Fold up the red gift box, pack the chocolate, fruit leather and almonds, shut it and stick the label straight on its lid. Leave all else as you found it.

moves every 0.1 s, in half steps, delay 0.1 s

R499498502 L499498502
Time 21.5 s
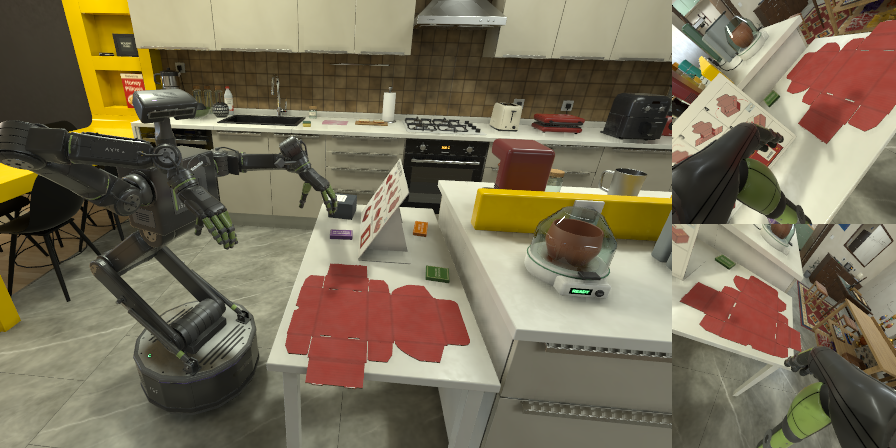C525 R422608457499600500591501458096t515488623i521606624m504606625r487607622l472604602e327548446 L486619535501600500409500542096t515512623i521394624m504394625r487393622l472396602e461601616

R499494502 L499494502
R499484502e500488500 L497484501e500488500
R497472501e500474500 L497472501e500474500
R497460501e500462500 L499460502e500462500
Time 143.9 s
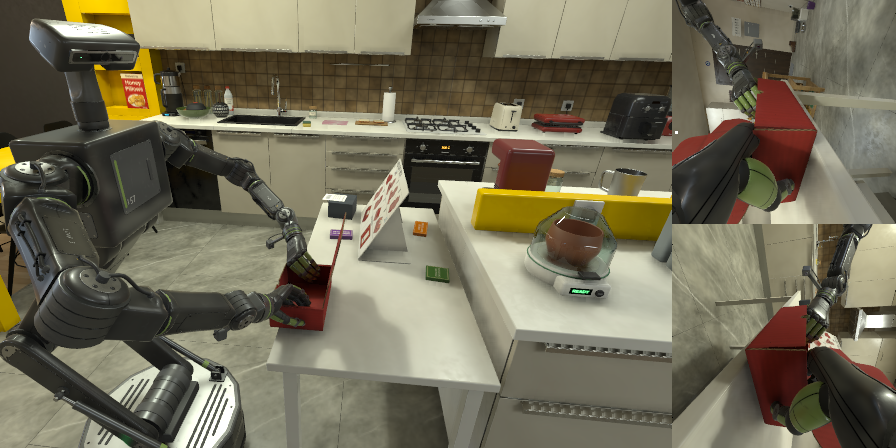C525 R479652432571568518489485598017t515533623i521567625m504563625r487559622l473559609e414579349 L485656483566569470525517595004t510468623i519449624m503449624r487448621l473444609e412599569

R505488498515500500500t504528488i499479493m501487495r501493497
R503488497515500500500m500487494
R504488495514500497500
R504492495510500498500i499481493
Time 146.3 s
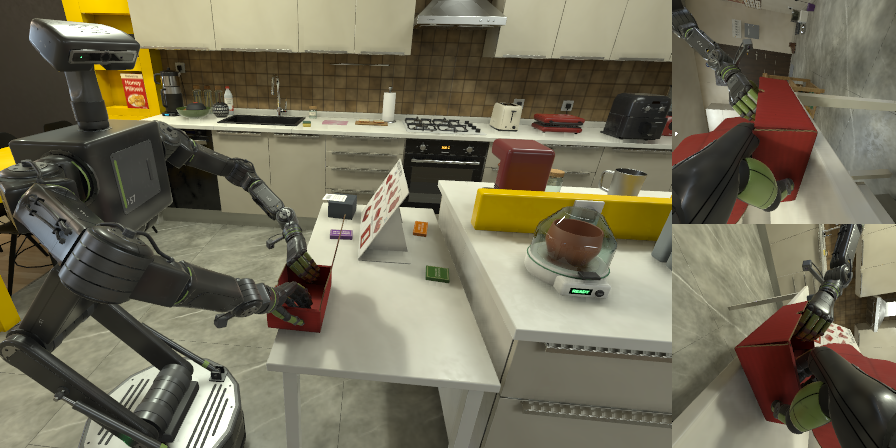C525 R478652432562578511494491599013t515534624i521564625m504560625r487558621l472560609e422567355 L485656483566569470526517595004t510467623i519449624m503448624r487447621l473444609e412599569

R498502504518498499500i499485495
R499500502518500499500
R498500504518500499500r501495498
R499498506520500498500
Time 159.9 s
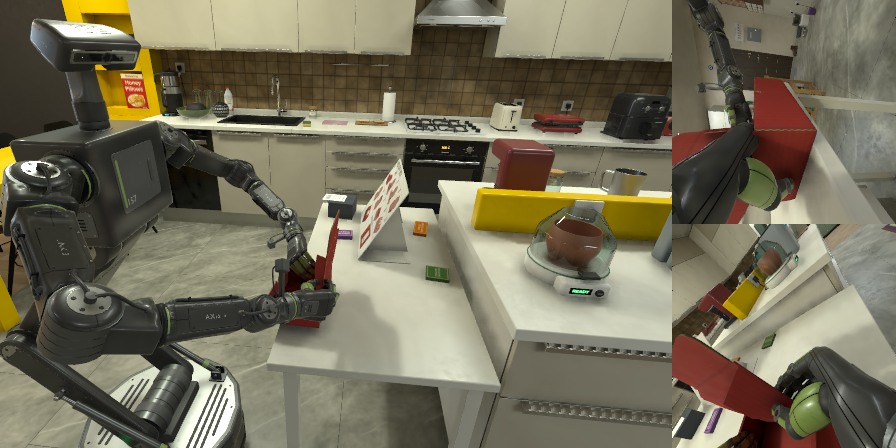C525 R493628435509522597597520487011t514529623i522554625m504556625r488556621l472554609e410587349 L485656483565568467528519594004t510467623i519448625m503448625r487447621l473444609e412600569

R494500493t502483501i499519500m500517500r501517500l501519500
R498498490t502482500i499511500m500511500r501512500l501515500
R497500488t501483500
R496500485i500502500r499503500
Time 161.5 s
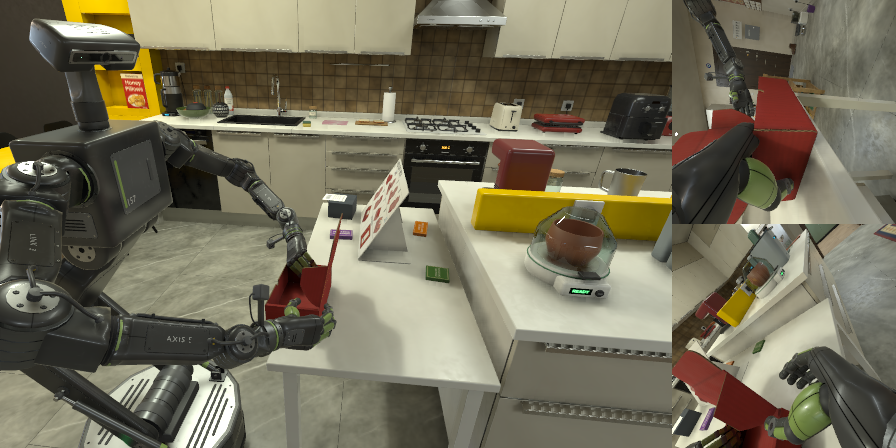C525 R488628413510522597597520486052t515513625i521580625m504580625r487581621l472583610e401578339 L484656483566569469527518595004t510467623i519449624m503448625r487446622l473443609e412600569

R516448498475504487500
R520440500470504485500
R520436498468504484500
R521438503467504486500
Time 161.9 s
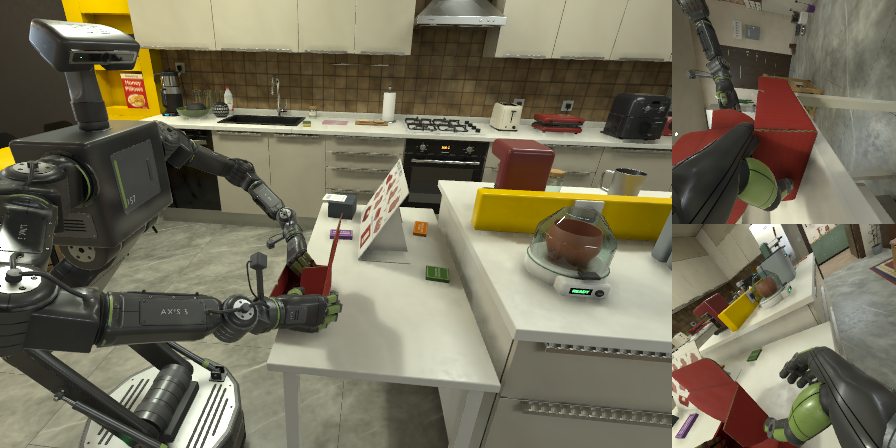C525 R491617412516539591598506481056t515511624i521582625m504582625r487583621l472585610e400571337 L484656483566569469527518595004t510467623i519449624m503448625r487446622l473443609e412600569

R518446519465506489500
R516454538464508493500
R514458548465510496500
R515460550465510496500
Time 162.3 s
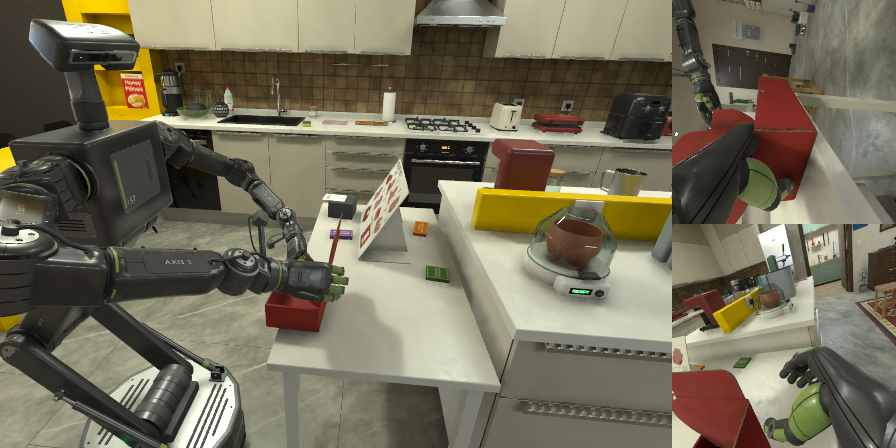C525 R494606416524560577597492476056t515511624i521582625m504582625r487583621l472585610e404558338 L484656483566569469527517595004t510467623i519449624m503448625r487446622l473443609e412600569

R515464550465510496500e546432544
R513470549464510497500
R513478551464508497500
R510488552463506499500
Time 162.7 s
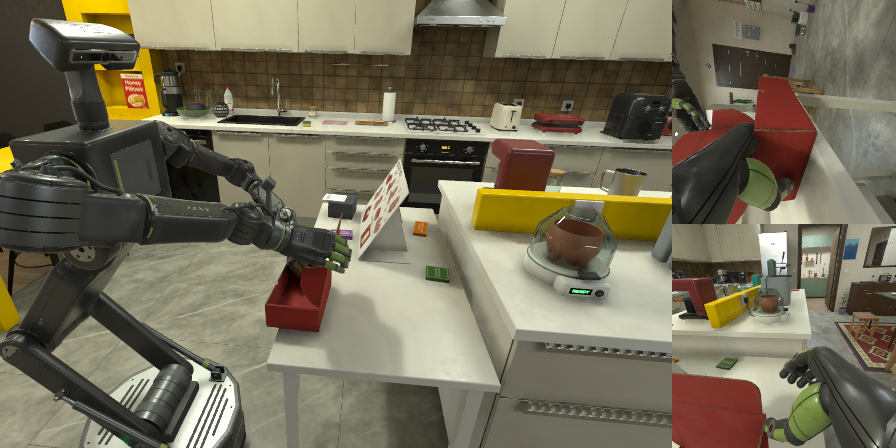C525 R497600426532578554594481472056t515511624i521582625m504582625r487583621l472585610e416540351 L484656483566569469527518595004t510467623i519449624m503448625r487446622l473443609e412600569

R510494552463504499500
R511494550462504497500t500506500i500495500m500494500r500494500l500495500
R511494550462504497500m500490500r500490500l500489500
R510494552464504497500i500495500m500495500r500495500e539476580
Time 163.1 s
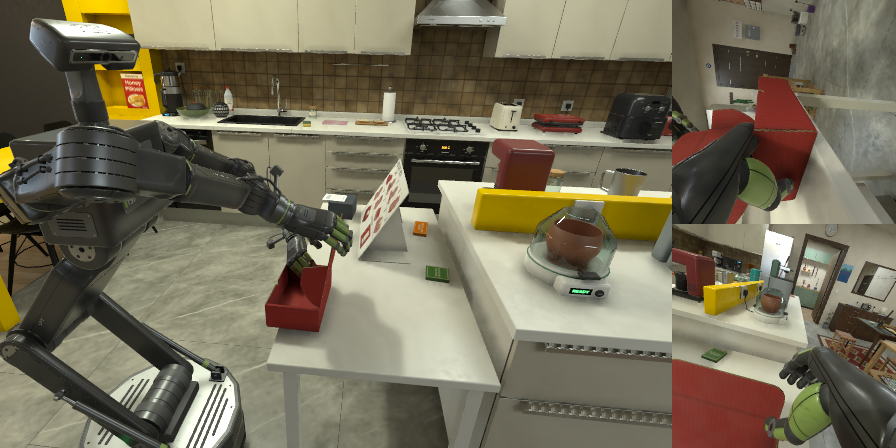C525 R498599436535589529593472476047t515515625i521578625m504576625r487577622l472579610e425531367 L484656483566569469527518595004t510467623i519449624m503448625r487446622l473443609e412600569

R509498554463502499500t500504500i500495500m500496500r500495500l500497499
R512502553464502502500t500504500i500495500m500495500r500495500l500497500
R511502550464502502500t500504500i500496500l500495500e528494586
R508502547469500502500t500505500i500496500m500495500r500495500e523508571
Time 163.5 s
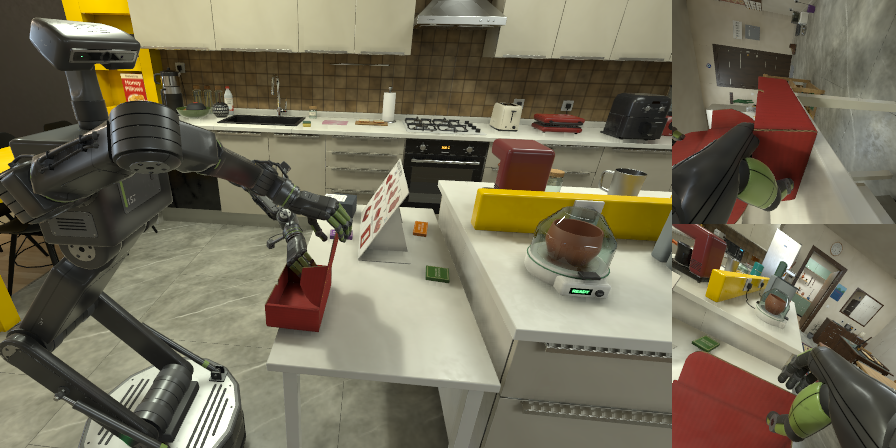C525 R500599445535593506592466482038t515519625i521573625m504571625r487571622l472574609e431528382 L484656483566569469527518595004t510467623i519448624m503448625r487446622l473443609e412599569

R505502528480500500500t500505500i500496500m500495500r500495500l500495500e516516538
R505502509t500505500i500496500m500495500r500495500l500495500e508518506
R503502499t500505500i500496500m500495500r500495500l500495500e504516491
Rt500505500i500496500m500495500r500495500l500494500e503516488
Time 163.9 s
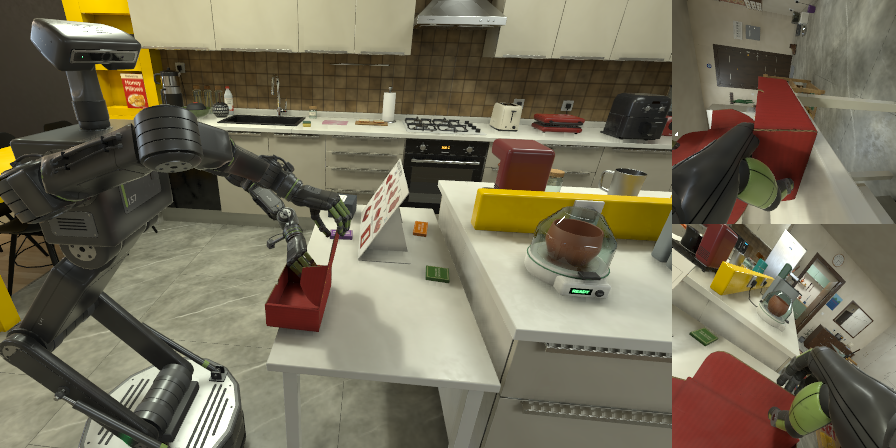C525 R500599450535593495592464486025t515526625i521567625m504564625r487565622l472566609e434532390 L484656483566569469527518595004t510467623i519448624m503448625r487446622l473443609e412600569

Rt500505500i500496500m500495500r500495500l500494500
Rt500505500i500496500m500495500r500495500l500494500e504516491
R503502499t500505500i500496500m500495500r500495500l501494500
Rt500505500i500495500m500495500r500495500l501497500e502514490
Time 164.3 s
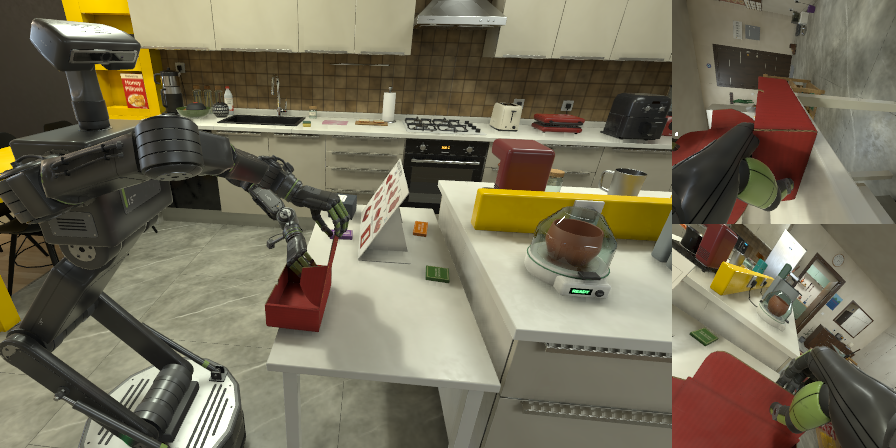C525 R500599450535593495592464486014t515531625i521563625m504558625r487559622l472560610e435534389 L484656483566569469527518595004t510467623i519448624m503448625r487446622l473443609e412600569

R503504499t500505500i500495500m500495500r500495500l501500500
Rt500506500i500495500m500495500r500495500
Rt500500499i500495500m500496500r500498500
R502502501t500500499i500495500m500499499r500500499
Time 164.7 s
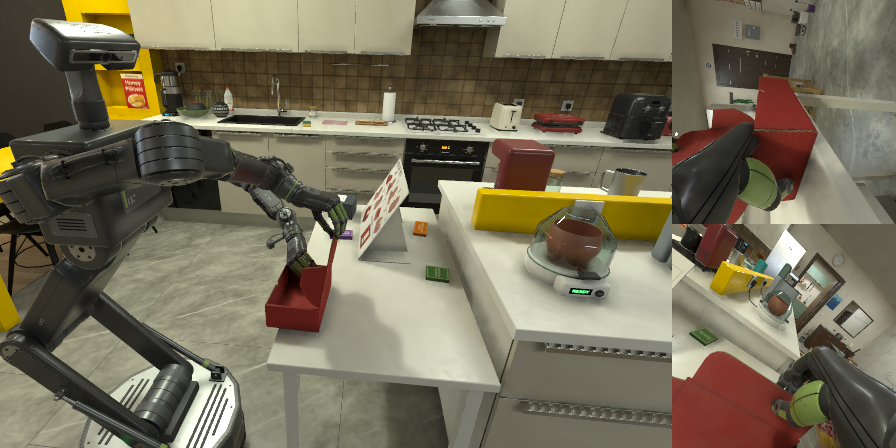C525 R500599449536593495592464486004t515536625i521557625m504553626r487554622l473559610e435536388 L484656483566569469526518595004t510467623i519449624m503448625r487446622l473443609e412599569

Ri500495500m500500499
Rt501510498i500497499m500497499r500498499l500499499
Rt502522492i499492495m500493497r501498499l500498499
Rt504533485i498486492m501490495r501496499
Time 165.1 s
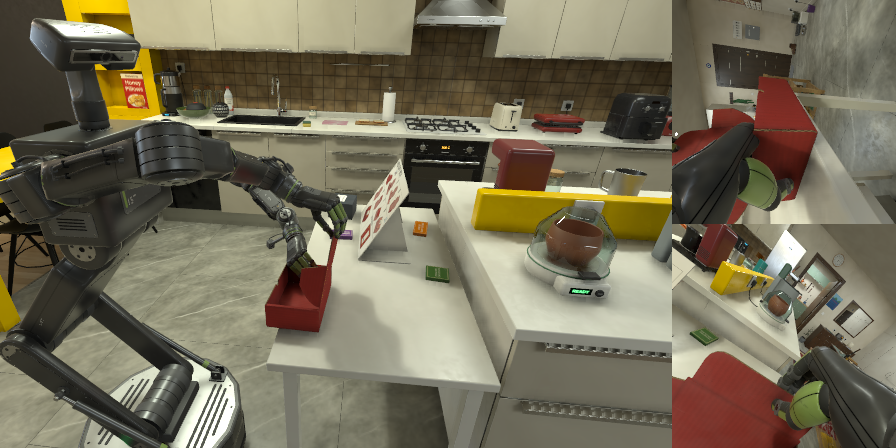C525 R500599450535593495592464486000t515537624i521552625m504552625r487554621l473559609e435536388 L484656483566569469527518595004t510467623i519448624m503448625r487446622l473443609e412599569

Rt504534483i499485492m501489494r501495498
R503500497t505532484
hold
Rt503532484i495486493
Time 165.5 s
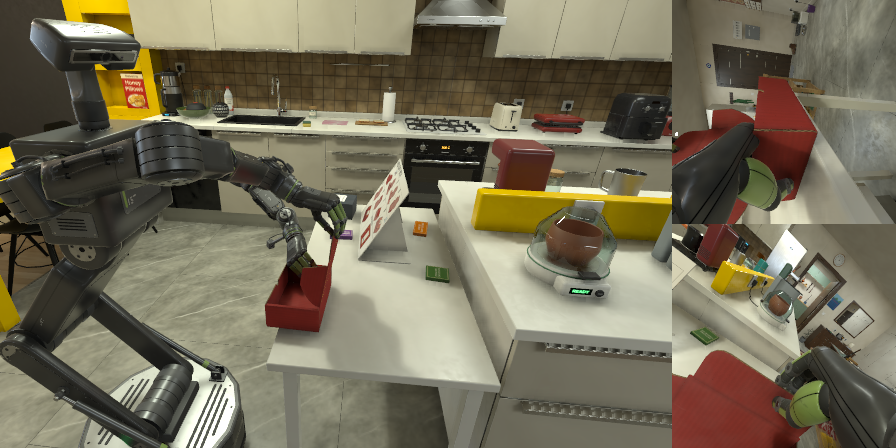C525 R500599449535593495593465487000t516538624i525551624m504551625r488554621l473559609e435536388 L484656483566569469527518595004t510467623i519448624m503448625r487446622l473443609e412599569

hold
hold
R503500499500500500500e504522491
R503502499e510556478
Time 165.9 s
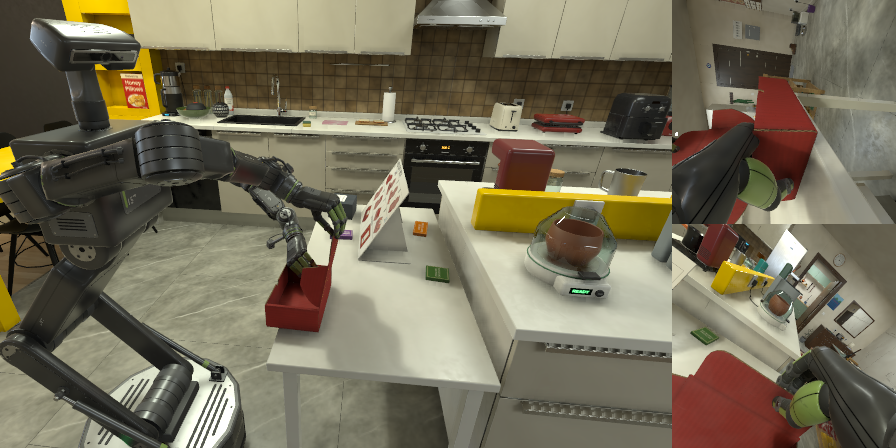C525 R500599450535594495593465487000t516539624i523552624m504551625r488554621l473558609e435536388 L484656483566569469527518595004t510467623i519448624m503448625r487446622l473443609e412600569

Re510578472
Re508582477
R503502497500502500500e506584487
R503502499e504584491
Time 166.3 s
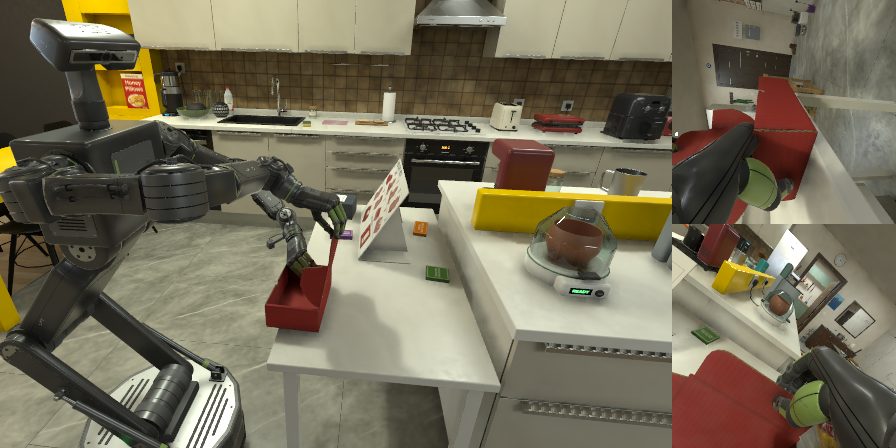C525 R500599450535594495593465487000t516539624i523552624m504551625r488554621l473558609e437550383 L484656483566569469527518595004t510467623i519449624m503448625r487446622l473443609e412600569

Re499588497
R503504499e496588505
Rt504531484m501488493r501495498l501498500e493582510
Re491580516
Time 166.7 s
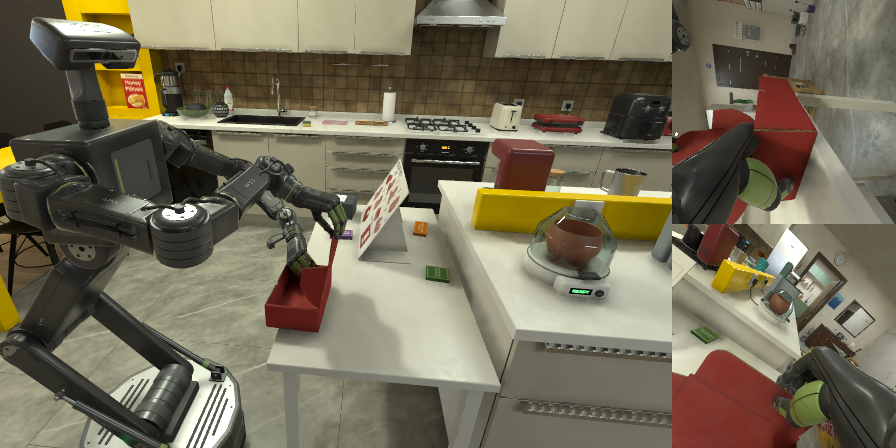C525 R500599449535594495593465487000t516539624i523552624m503551625r488554621l473558609e437568382 L484656483566569469527518595004t510467623i519449624m503448625r487446622l473443609e412599569

Re488582523
R503504503500500500500e485580530
Re482576536
R501504503e479574543
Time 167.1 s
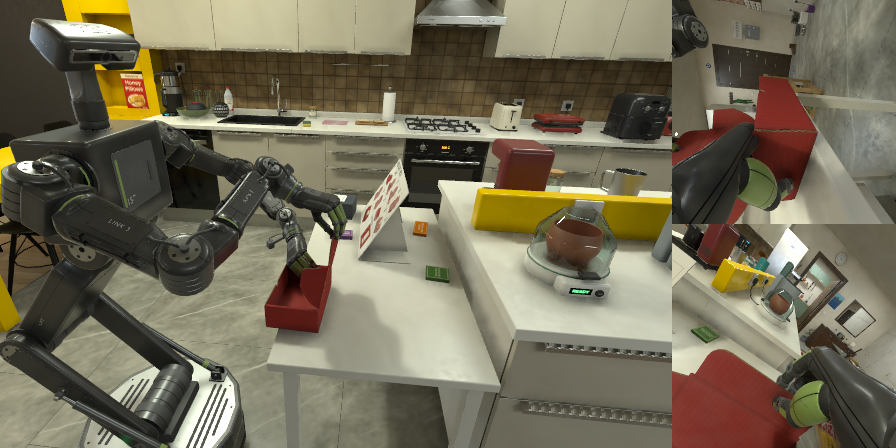C525 R500599449535594495593465487000t515539624i523552624m502551625r488554621l473558609e433589388 L484656483566569469527518595004t510467623i519449624m503447625r487446622l473443609e412599569

Rt504531485m504487493r501494497l500498499e477570549
R498506504499500497500e476562546
R486508507499502488500e476548525
R472510510496502479500e475538498
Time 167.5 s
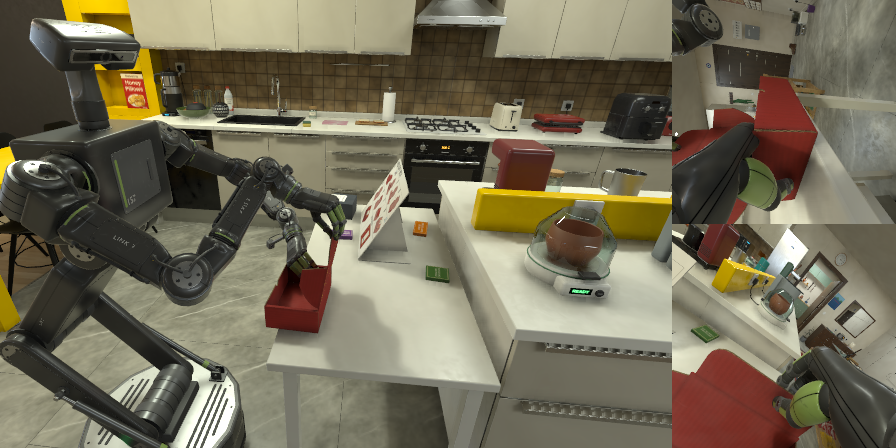C525 R500599449536593495592463487000t515539624i523552624m501551625r488553621l473558609e429600395 L484656483566569469527518595004t510467623i519449624m503447625r487446622l473443609e412599569

R458514512496500470500m504486492
R448520514494500465500
R443524515494500465500
R443526515494500465500
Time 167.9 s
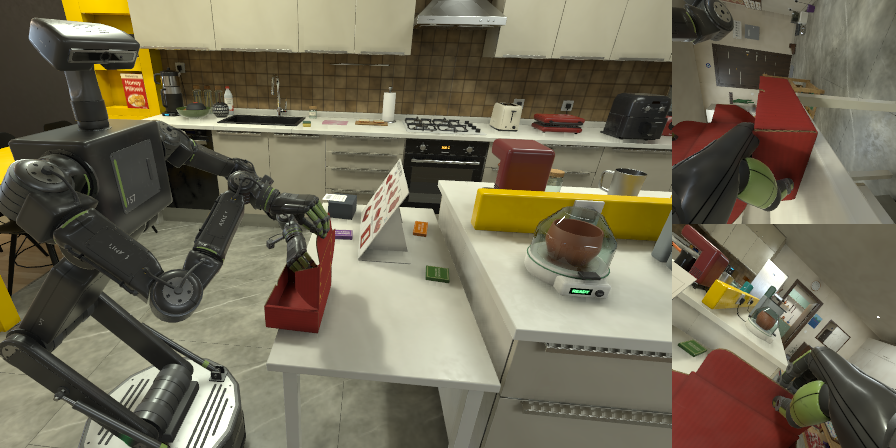C525 R490599450557582492581442488000t516539624i523552624m503551625r488554621l473558609e423608392 L484656483566569469527517595004t510467623i519449624m503447625r487446622l473443609e412599569

R446528514494500463500e466532478
R451528513494500463500e469528480
R467530512494500463500e472522484
R483530508494498463500
